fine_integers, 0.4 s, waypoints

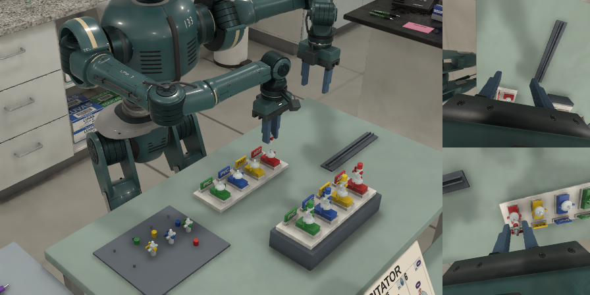R 382 150 106, 1 -1 -100, 20 -98 1, 25. L 340 344 187, 0 -1 -100, 98 19 0, 60. Base. Camera 1382 -754 946, -67 50 -55, 59 81 1
38151,15019,10606,31181,3144,148,2478,33952,34424,18696,19940,24159,-54,6044,0,0,0

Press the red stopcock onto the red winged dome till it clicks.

38047,15550,9636,31224,3161,171,1553,33957,34398,18701,19938,24157,-63,6044,-15,5,0
